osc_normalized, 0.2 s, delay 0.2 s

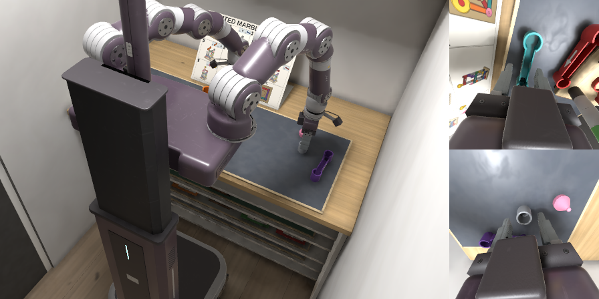R 447 -330 68, -1 0 -100, 98 19 -1, 56. L 557 19 67, 0 0 -100, -99 -15 0, 48. Base. Camera -679 -491 1111, 64 27 -72, 45 -89 6

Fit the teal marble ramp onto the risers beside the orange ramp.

[0.000, 0.000, 0.000, 0.000, 0.000, 0.000, -0.19, -0.008, 0.000, -0.010, 0.000, 0.000, 0.000, -0.02, 0.000, 0.000, 0.000]
